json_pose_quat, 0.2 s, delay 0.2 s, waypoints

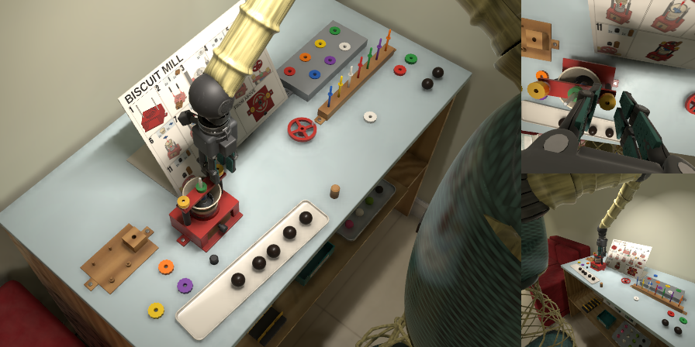R 671 -22 959, 0 1 -100, -19 -98 -1, 34. Base. Camera 146 552 2062, 33 -46 -83, -81 -58 0
{"arm": {"position": [0.671, -0.022, 0.959], "rotation": [0.004, -0.995, 0.095, 0.001], "gripper": 0.034}, "base": [0.000, 0.000, 0.000]}

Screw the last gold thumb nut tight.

{"arm": {"position": [0.671, -0.021, 0.959], "rotation": [0.004, -0.992, -0.127, 0.003]}}
